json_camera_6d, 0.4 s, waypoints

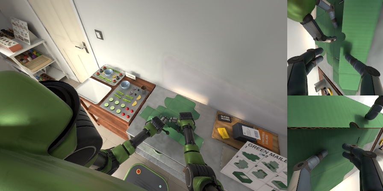R 256 228 980, -34 20 92, -81 -56 -18, 37, tips 0 -28 146, 12 26 146, -12 26 146. L 164 216 931, 50 -9 86, -41 85 32, 55, tips 0 34 145, 12 -38 146, -12 -38 146. Base. Head 29 53. Camera 1814, 0 -60 -80
{"right": {"position": [0.256, 0.228, 0.980], "rotation": [-0.481, 0.804, -0.350, -0.808, -0.561, -0.180], "gripper": 0.037, "thumb": [0.000, -0.028, 0.146], "index": [0.012, 0.026, 0.146], "middle": [-0.012, 0.026, 0.146]}, "left": {"position": [0.164, 0.216, 0.931], "rotation": [0.764, 0.517, -0.385, -0.412, 0.851, 0.324], "gripper": 0.055, "thumb": [0.000, 0.034, 0.145], "index": [0.012, -0.038, 0.146], "middle": [-0.012, -0.038, 0.146]}, "base": [0.000, 0.000, 0.000], "head": [0.513, 0.928]}

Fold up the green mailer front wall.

{"right": {"position": [0.251, 0.245, 0.989], "rotation": [-0.487, 0.789, -0.374, -0.795, -0.578, -0.184], "gripper": 0.058, "thumb": [0.000, -0.050, 0.148], "index": [0.012, 0.026, 0.146], "middle": [-0.012, 0.026, 0.146]}, "left": {"position": [0.162, 0.215, 0.934], "rotation": [0.758, 0.523, -0.390, -0.418, 0.848, 0.326], "gripper": 0.064, "thumb": [0.000, 0.043, 0.146], "index": [0.012, -0.037, 0.146], "middle": [-0.012, -0.037, 0.146]}, "base": [0.000, 0.000, 0.000], "head": [0.513, 0.928]}
